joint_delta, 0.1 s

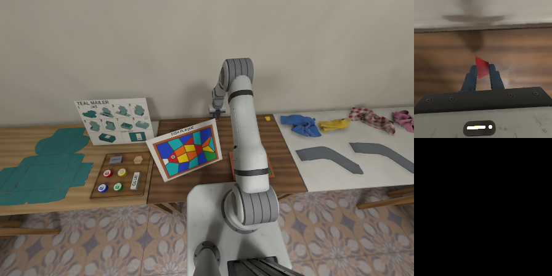R joints -2 57 86 0 35 -1, 681 24 64, 5 0 -100, 4 -100 0, 23. Torso joints 601. Base. Camera -5 145 820, 56 -4 -83, -8 -100 0

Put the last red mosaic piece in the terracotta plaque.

R530448617503437468496 B500500500
